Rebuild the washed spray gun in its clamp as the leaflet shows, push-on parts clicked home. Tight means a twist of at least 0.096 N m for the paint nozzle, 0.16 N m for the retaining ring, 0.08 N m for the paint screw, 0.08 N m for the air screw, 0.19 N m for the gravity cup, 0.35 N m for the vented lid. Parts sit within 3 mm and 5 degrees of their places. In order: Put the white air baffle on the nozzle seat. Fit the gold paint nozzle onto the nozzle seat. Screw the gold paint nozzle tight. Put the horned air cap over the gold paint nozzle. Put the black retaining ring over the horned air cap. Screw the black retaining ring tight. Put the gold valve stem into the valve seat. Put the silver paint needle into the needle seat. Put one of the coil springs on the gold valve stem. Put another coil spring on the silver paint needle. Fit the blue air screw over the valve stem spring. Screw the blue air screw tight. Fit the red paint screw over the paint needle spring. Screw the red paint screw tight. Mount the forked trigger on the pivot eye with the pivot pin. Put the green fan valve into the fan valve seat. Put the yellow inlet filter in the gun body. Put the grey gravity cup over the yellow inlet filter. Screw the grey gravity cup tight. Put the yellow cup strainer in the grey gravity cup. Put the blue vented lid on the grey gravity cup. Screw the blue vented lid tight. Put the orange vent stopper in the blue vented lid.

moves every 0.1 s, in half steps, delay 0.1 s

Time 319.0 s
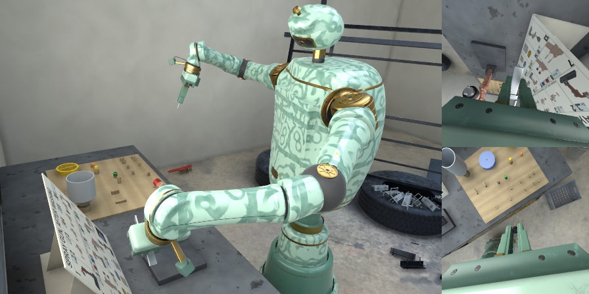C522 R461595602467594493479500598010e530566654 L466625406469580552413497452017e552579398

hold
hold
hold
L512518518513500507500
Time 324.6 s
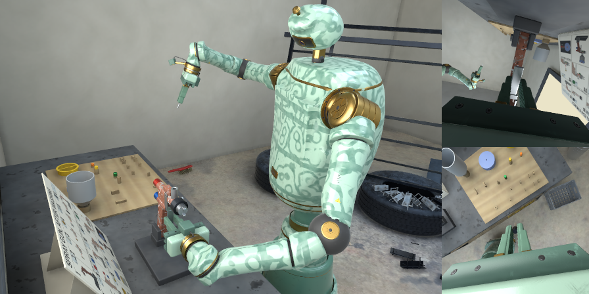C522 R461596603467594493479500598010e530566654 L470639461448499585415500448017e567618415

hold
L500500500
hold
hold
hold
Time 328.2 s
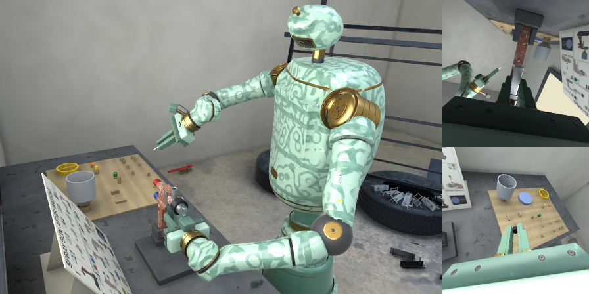C522 R454616524421561505468452582010e493594593 L470636461448499586414500448017e568617414

R545502401501478524500e502512431
R549498401500476525500e502506431
R555496403498476526500e505504434
R558496408498474526500e507502437
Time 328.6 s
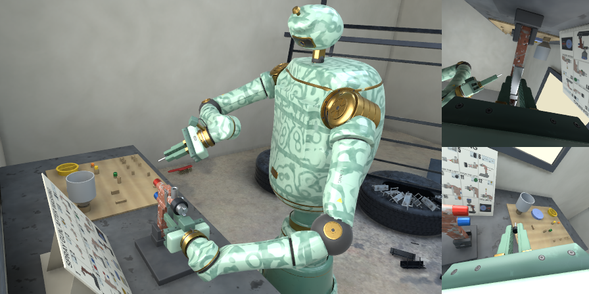C522 R464616502411544491465446576010e494596578 L470636460448499586414500448017e568617414

R560494413500474525500e507496440
R559496419500474525500e506490443
R554498423498472526500e507486449
R549500431498472526500e505482454
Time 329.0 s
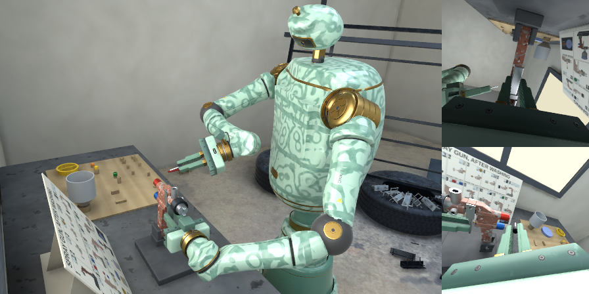C522 R477615484407526472462439569010e496595565 L470636460448499586414500448017e568617414

R541506440498472526500e503480460
R532510445498474526500e503478462
R521516450498474526500e504476464
R511518458500476525500
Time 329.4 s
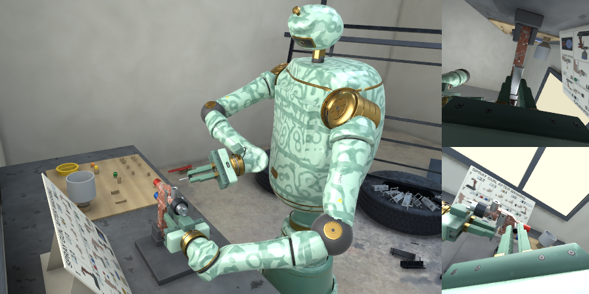C522 R484617471411506454462432563010e497590556 L470636460448499586414500448017e568617414

R506514477500484516500
hold
R498500501
hold
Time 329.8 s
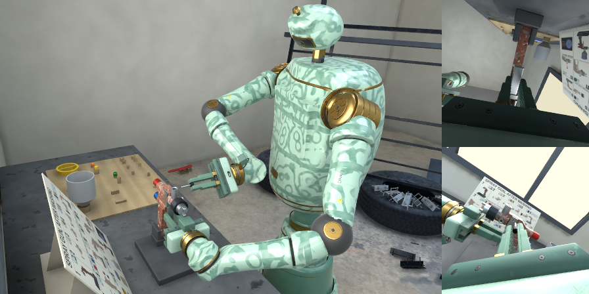C522 R485619468415500448463430561010e497589554 L470636461448499586414500448017e568617414

hold
hold
L501496502
hold
hold
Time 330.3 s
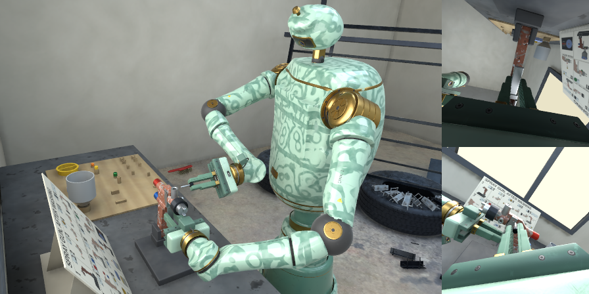C522 R485619468415500448463430561010e497589554 L470636461448499586414500448017e568617414

L500500500
hold
R499500498
R488502490
R478502480499498498500
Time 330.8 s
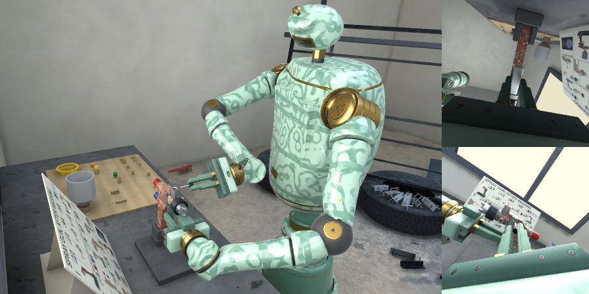C522 R483619467415500448463430561010e498589553 L470636461448499586414500448017e568617414

R480500484
R486500491
R491500496
R493498495
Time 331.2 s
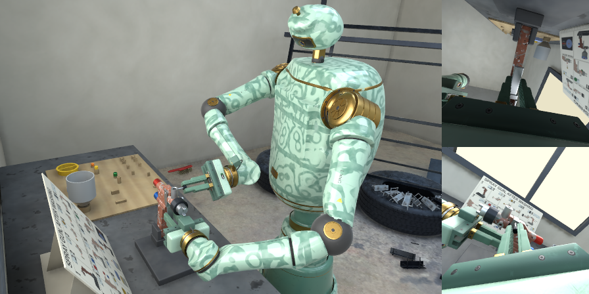C522 R480620464415501447462430561010e497587552 L470636461448499586414500448017e568617414

hold
hold
R494498497
R491498496e499488494
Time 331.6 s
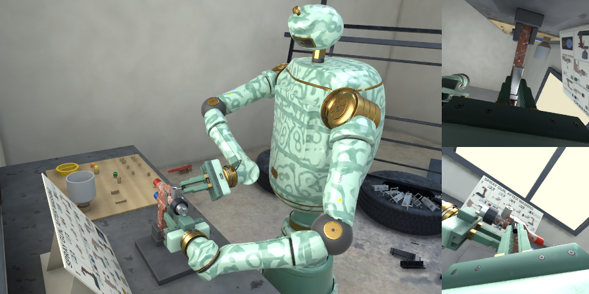C522 R479620464415501447462430560010e497586551 L470636461448499586414500448017e568617414

R494498497
hold
hold
R494498497
R491498496
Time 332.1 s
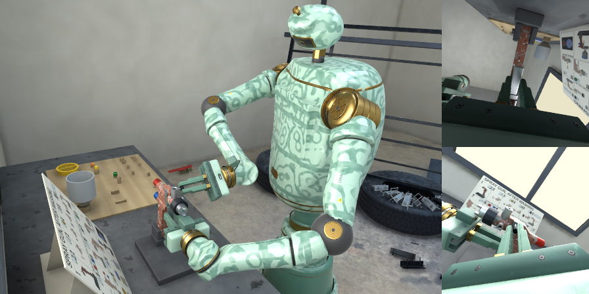C522 R478620463415501447461430560010e497585550 L470636461448499586414500448017e568617414

R491498496
hold
hold
hold
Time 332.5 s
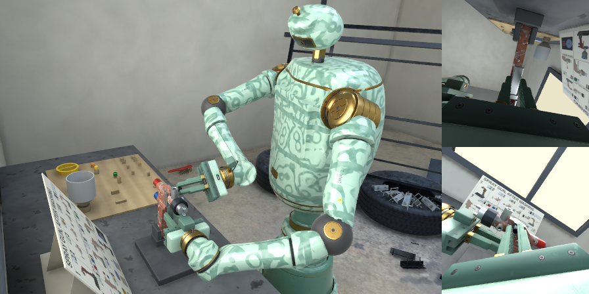C522 R477620462415501447461430560010e497584550 L470636461448499586414500448017e568617414

R495498498
R491498496 L500500500
R487498493
R485498492506500503500
R485498492537500523500e502494495
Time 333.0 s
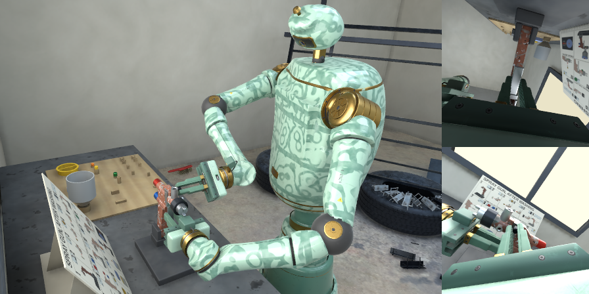C522 R476620462415502447462429559010e498584550 L470636461448499586414500448017e568617414

R488500495572500546500e502496495
R495500498586500556500e502504499
R497500499585500552500e502504499
R497498499552502534500
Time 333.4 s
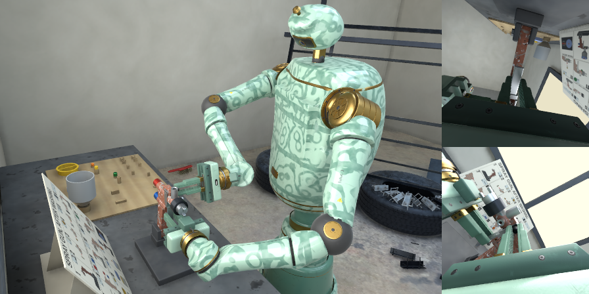C522 R475620461415501447494400507010e498584549 L470636460448499586414500448017e568617414

R497498499518502513500
R497498499504500503500
hold
hold
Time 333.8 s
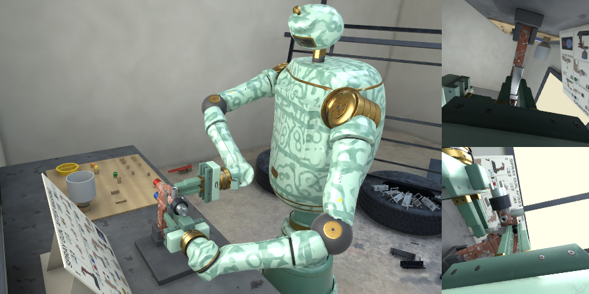C522 R475620461415501447499400499010e498583549 L470636461448499586414500448017e568617414

R495498498
R491498496 L501500502
R488498495 L500500500
R488498495494502497500
R488498495461502478500 L502500499
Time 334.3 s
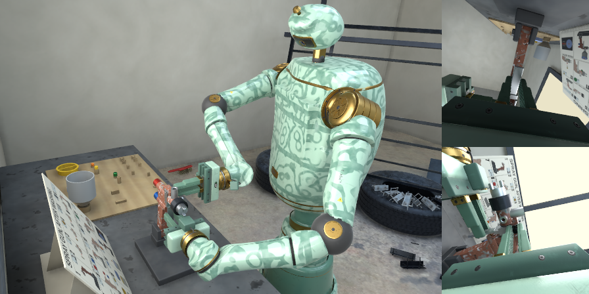C522 R475620461415501447499400499010e498584549 L470636460448499585415500448017e568617414

R489498497427500457500 L502502499
R489498497413500447500e505548527 L501502502
R491498496415502448500e508542519
R492496493445502466500e507526510
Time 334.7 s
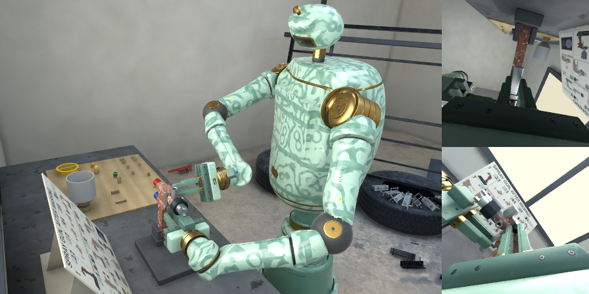C522 R474621461415501447469418547011e499594555 L470636461448499585415500448017e568617414

R494492489478500489500
hold
hold
R490494490 L501500502
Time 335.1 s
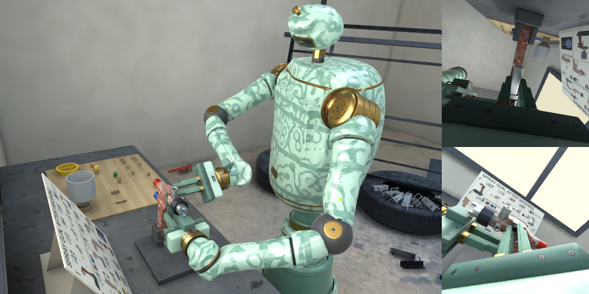C522 R474621462415502448462429559010e500595555 L470636461448499585415500448017e568617414

R488496490500498504500
R486496491533498523500
R488496490569500545500e492454472 L500500500
R488500490586500556500e494444463 L502502499
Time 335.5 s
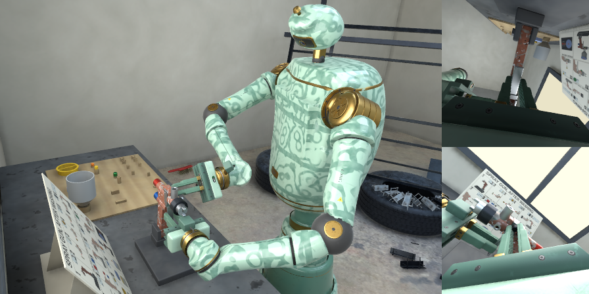C522 R474620461415502447474411538010e498590553 L470636461448499585415500448017e568617414

R486502491585500554500e498454467 L502504499
R486502491554502533500e501476481
R486502491520502512500 L501500502
hold
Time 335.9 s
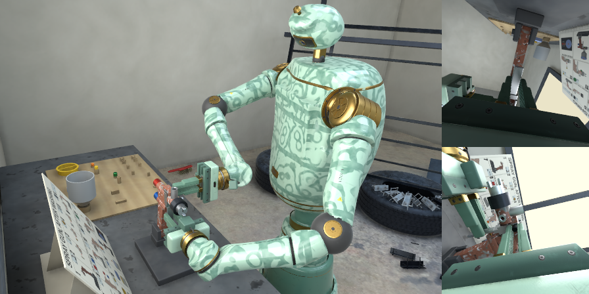C522 R474620461415501447499400499010e498585550 L470636460448499585415500448017e568617414

hold
R491502496500500500500 L501504502
R497500499 L501506502
hold
L503508501
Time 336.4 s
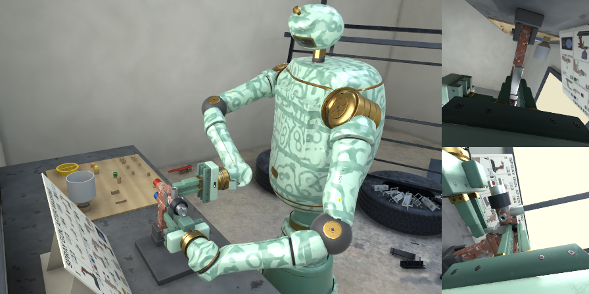C522 R474620461415501447500400499010e498585550 L470636461448498585415500448017e567617414

hold
hold
R497500499500500500516 L502506499497500499517
R500500500 L504504498
R507500505 L507502492
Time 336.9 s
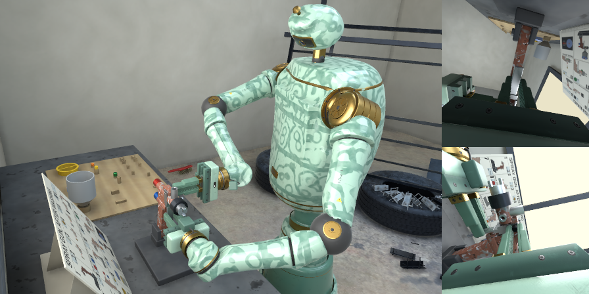C522 R474620461415501447500400499026e498585550 L470637461448499585415500448033e568617414

R517500511 L510498481
R526500515 L525498462
R527500517 L536500445
R519500510 L540500435
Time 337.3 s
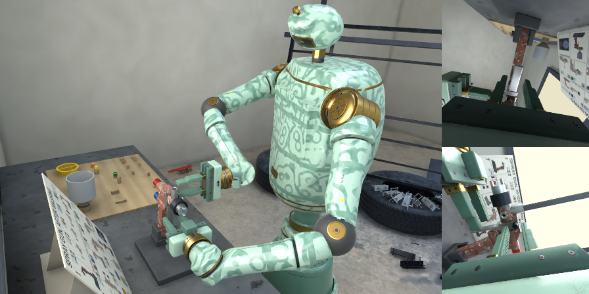C522 R478620464415501447499400499026e497587553 L474637454448500585415499448034e572615410

L540500435
L540500435
L536500440
L522498465
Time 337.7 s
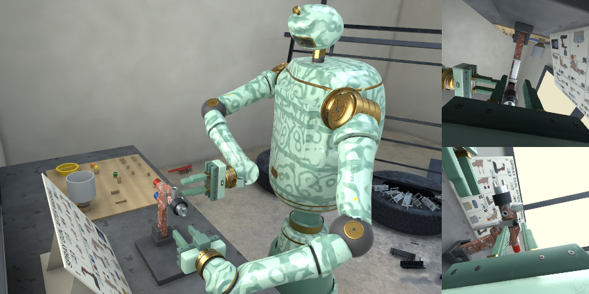C522 R479620465415501447500400499026e497588553 L482637440448500585415500448034e577611406

L508498489
hold
hold
R509514538500506487524e492510527 L506492490486498503500
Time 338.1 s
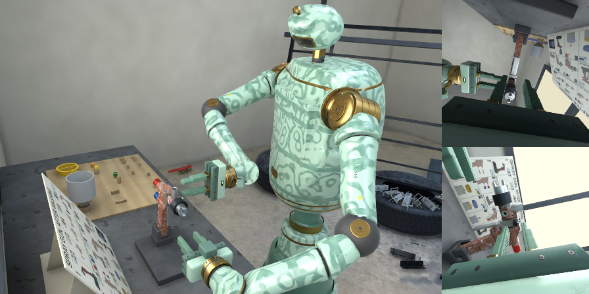C522 R479620465415501447500400499026e497588553 L484637437448500586414500448034e578611405

R513528575500510475500e484522559 L511484478470494507500
R499532591498510471500e481518576 L516480475464494508500
R479534593498512471500e480506581 L516478475464494508500
R467530592499512473500e481496583 L514476475464496505500
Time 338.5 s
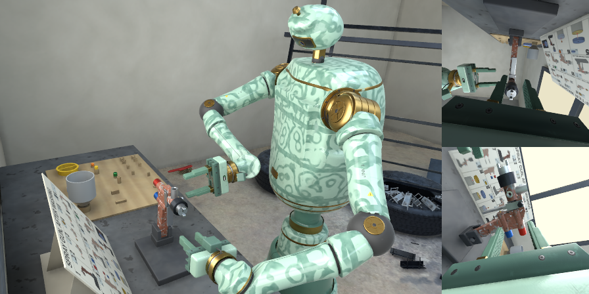C522 R480626480413516453482402500050e494591568 L486634433444515582417484447034e586602398

R468524589498510474500e483492584 L514474475464498505500
R477518576495510478500e489492569 L515472476464498505500
R486512555493510483500e495496550 L516472478464500505500
R494506528495506491500 L514470479463502504500
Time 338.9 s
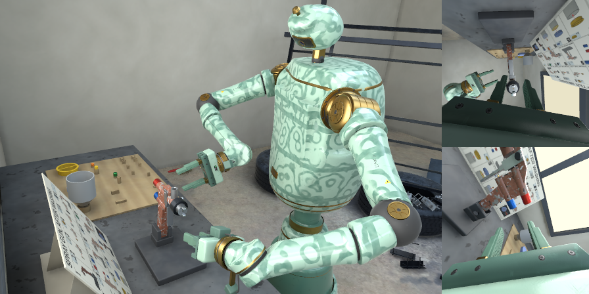C522 R474631498414531459465407504050e491589583 L489628428441534574419466452034e592590392

R498502510 L514470479463502504500
L514468479463502504500
L513468482463504504500
L513468482464506501500
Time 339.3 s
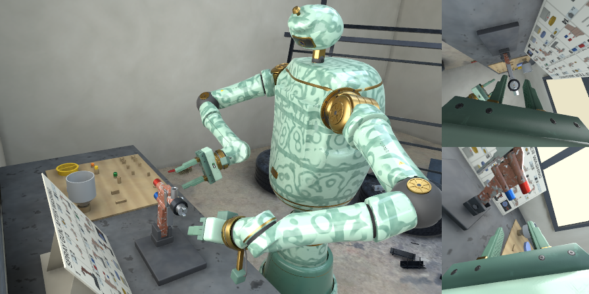C522 R473632500414532460462408506050e491589584 L492622423441551562420451465034e595575388

L513468482463506499500
L512466484463508499500
L513464486465508498500
L513466486465508498500
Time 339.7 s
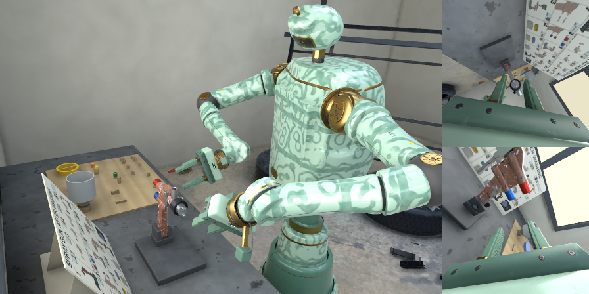C522 R473632500414532460463407506050e491589584 L495615420444567549419444484034e597564388

L513466486465510498500
L513464486466510495500
L515464485467510493500
L516466487467512493500
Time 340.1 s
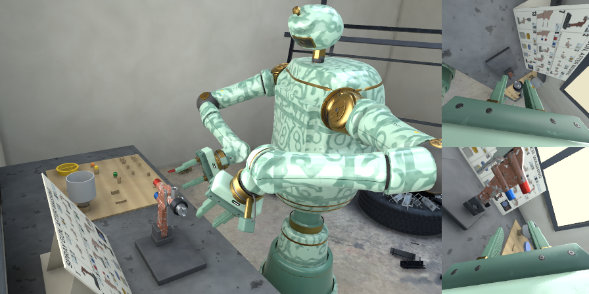C522 R473632500414532460463407506050e491589584 L498608416448579532417444505034e598561388

L516466487467514493500
L518466486466514491500
L519468485468514490500
L518472483468514487500
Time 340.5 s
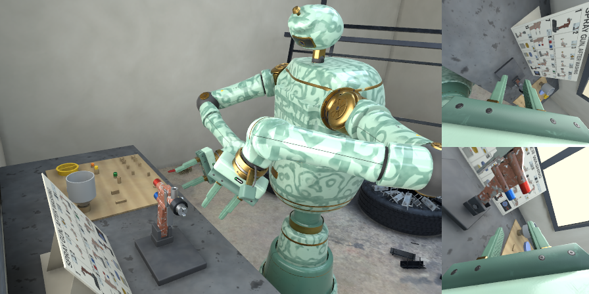C522 R473632500414532460463407506050e491589584 L502601413455588515416453527034e595565387

L518478483468514487500
L518486486470514486500
L516492487472514485500
L508496494483510489500
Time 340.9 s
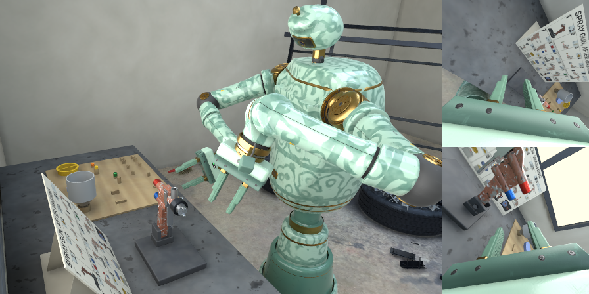C522 R473632500414532460463407506050e491589584 L505596408463593497416468544034e589569387

hold
hold
hold
hold
hold
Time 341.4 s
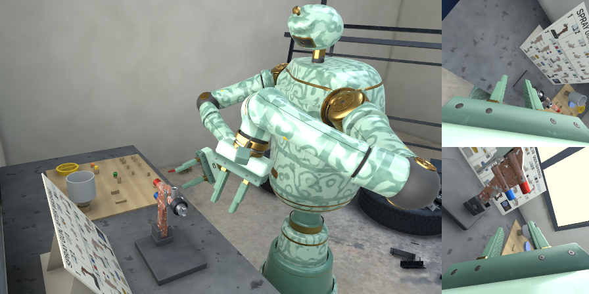C522 R473632500414532460463407506050e491589584 L506596408467594494417474548034e588570387

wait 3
B500498504
B501493517
R499500503 L501498502498500501500 B503486533
B505479547
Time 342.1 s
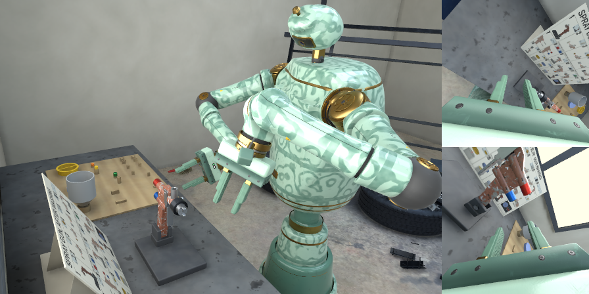C522 R474632498416532457462407505050e487589582 L510596407467594492415473545034e594570391

B506474558
B507472564
B507472564
B506474559
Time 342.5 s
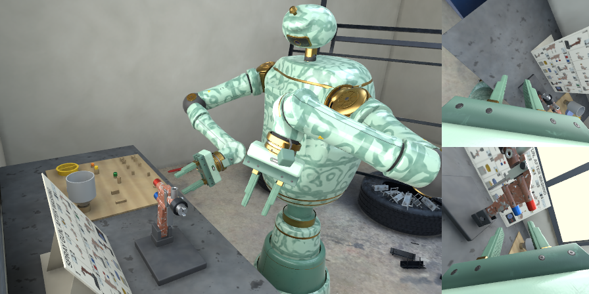C522 R475632488425532442462407498050e473589573 L527596405468594486408473529034e614569405

B504479548
B503485534
B501493516
B500495511
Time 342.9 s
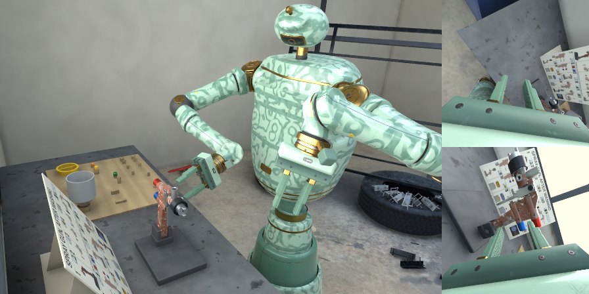C522 R477632482433532433463407493050e466589567 L539596406470594482405473518034e624569414

B499491521
B498484536
B497478550
B496474560
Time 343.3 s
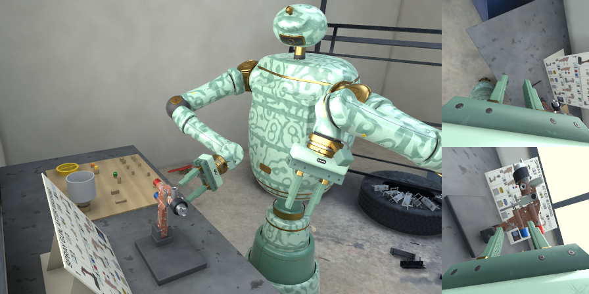C522 R481632478439532428463407490050e462589561 L549596408472594480404473510034e634570426

B496472565
B497472564
B497474559
B497479548
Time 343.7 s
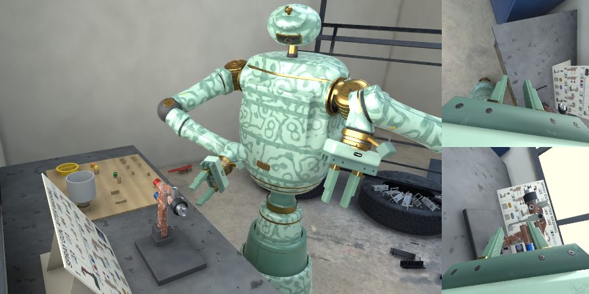C522 R490632472454532417466407483050e455589550 L571596416476594475404473491034e651569450

B498485533
B499493516
hold
hold
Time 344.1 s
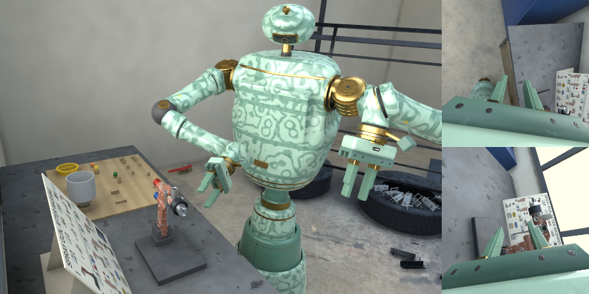C522 R494632470461532414467407481050e454589546 L579596421479594473405473483034e655569458

L501500502
hold
hold
hold
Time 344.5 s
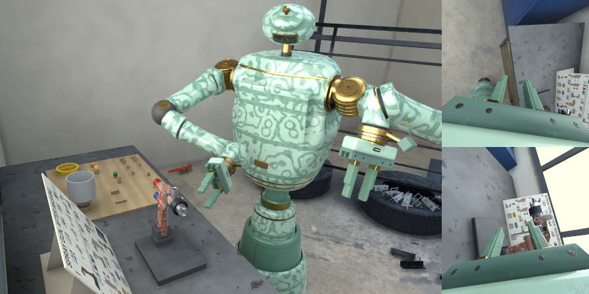C522 R494632470461532414467407481050e454589546 L579596421479594473405474483034e655569458

R489500526507512492500
R477500551513522486500
R467504558516526483500e488530538
R464510555516528483500e488526538
